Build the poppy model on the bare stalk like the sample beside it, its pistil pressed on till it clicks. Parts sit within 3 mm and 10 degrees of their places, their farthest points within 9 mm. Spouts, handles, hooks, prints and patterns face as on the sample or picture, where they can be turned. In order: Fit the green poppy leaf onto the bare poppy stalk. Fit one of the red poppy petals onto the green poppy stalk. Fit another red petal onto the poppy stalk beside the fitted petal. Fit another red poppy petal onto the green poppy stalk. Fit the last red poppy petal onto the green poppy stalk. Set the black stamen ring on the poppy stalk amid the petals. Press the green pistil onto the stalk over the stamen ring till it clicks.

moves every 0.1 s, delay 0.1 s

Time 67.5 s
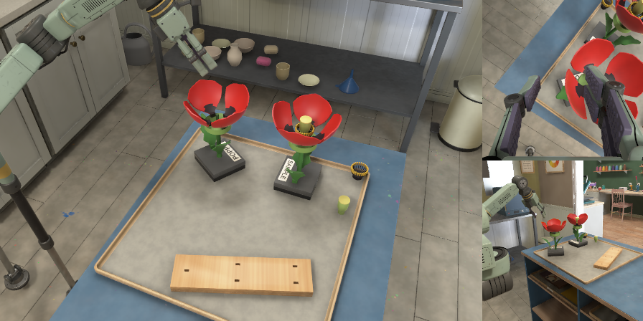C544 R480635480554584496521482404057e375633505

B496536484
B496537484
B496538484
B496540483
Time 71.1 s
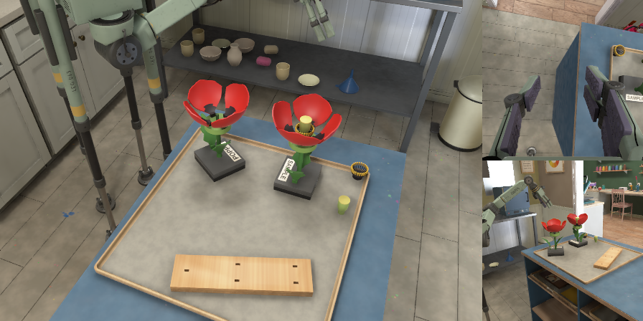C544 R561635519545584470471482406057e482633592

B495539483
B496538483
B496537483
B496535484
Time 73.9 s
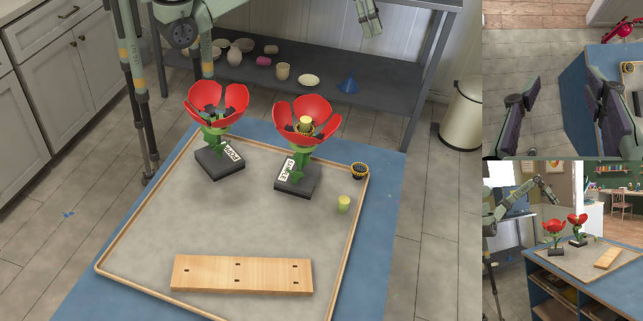C544 R594634521539584462453482413057e530633608

B504519483
B505521480
B506525477
B507528474
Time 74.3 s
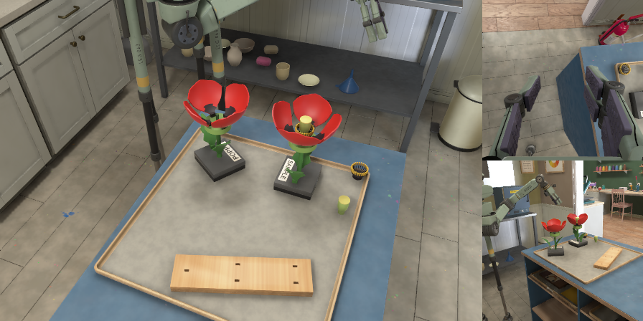C544 R596635515537584460449482416057e537633605

B508531471
B509533469
B509535467
B510538464
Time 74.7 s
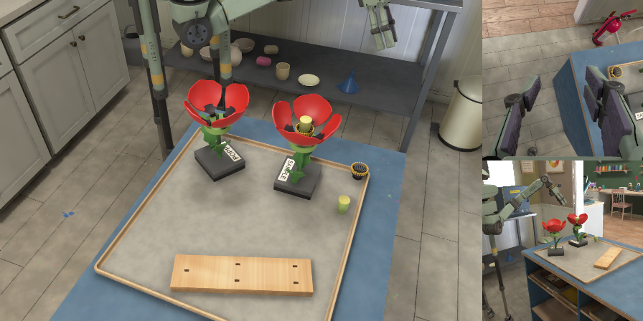C544 R599635501533584457442482421057e550633596

B511541462
B511543460
B511543460
B512544458
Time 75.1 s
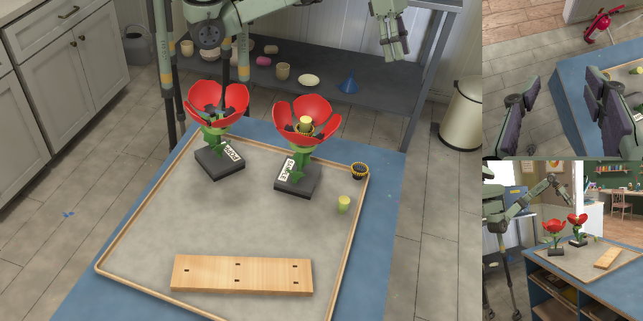C544 R602635486528584453433482428057e564633584

B512545457
B512546456
B513547456
B513547456
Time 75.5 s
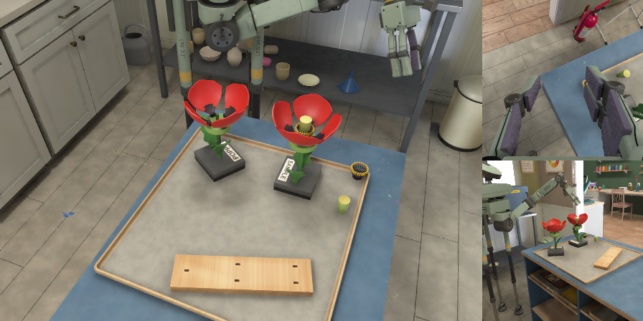C544 R602635470523584451426482435057e574633574

B513546457
B512546457
B512544458
B511544458
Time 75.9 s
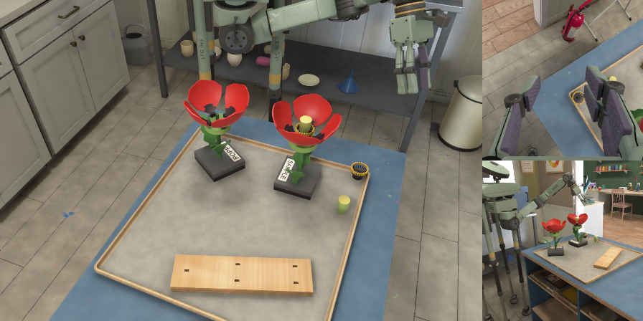C544 R601635452517584448418482445057e586633558

B511543459
B511541461
B511539464
B510537466
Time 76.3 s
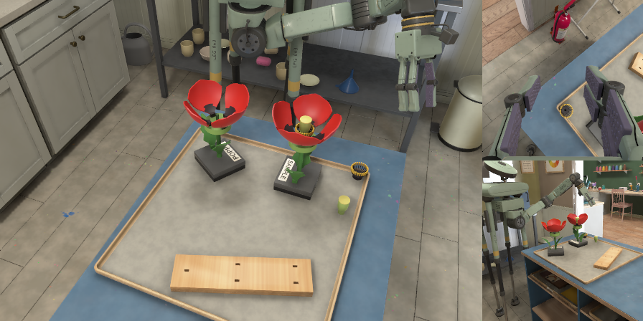C544 R598635435510584446412482455057e595633543

B508534468
B508532470
B507528473
B507526475
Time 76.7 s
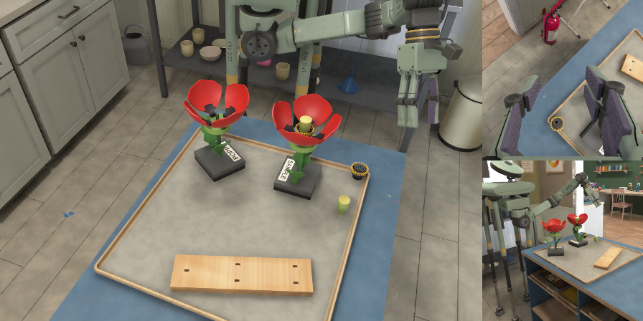C544 R594635422505584446409482463057e601633530

B506523478
B505520482
B503516485
B502512489
